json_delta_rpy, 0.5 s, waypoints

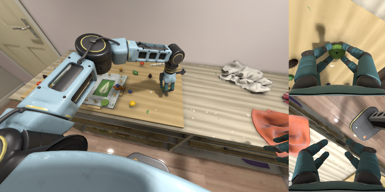R 313 -401 969, 0 0 -100, -68 74 0, 42, tips 19 -29 131, 19 29 131, -19 29 131, -19 -29 131. L 535 20 895, 0 0 -100, -87 -50 0, 21, tips 19 19 130, 19 -18 130, -19 -18 129, -19 18 130. Base. Head 18 53. Camera 124 20 1341, 57 19 -80, 31 -95 0

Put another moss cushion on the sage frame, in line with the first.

{"right": {"position": {"x": -0.1, "y": 0.6, "z": 0.3}, "rotation": {"roll": -0.1, "pitch": 0.0, "yaw": 0.0}, "thumb": {"thumb_x": 0.0, "thumb_y": -0.6, "thumb_z": 0.1}, "index": {"index_x": 0.0, "index_y": 0.3, "index_z": 0.2}, "middle": {"middle_x": 0.0, "middle_y": 0.3, "middle_z": 0.2}, "ring": {"ring_x": 0.0, "ring_y": -0.3, "ring_z": 0.2}}, "left": {"position": {"x": -51.2, "y": 101.9, "z": 26.1}, "rotation": {"roll": 0.0, "pitch": 0.2, "yaw": 0.0}, "grip": 0.06, "thumb": {"thumb_x": -0.3, "thumb_y": -4.2, "thumb_z": -1.3}, "index": {"index_x": 0.0, "index_y": 9.0, "index_z": -3.1}, "middle": {"middle_x": 0.0, "middle_y": 7.3, "middle_z": -2.2}, "ring": {"ring_x": 0.0, "ring_y": -8.0, "ring_z": -2.6}}}
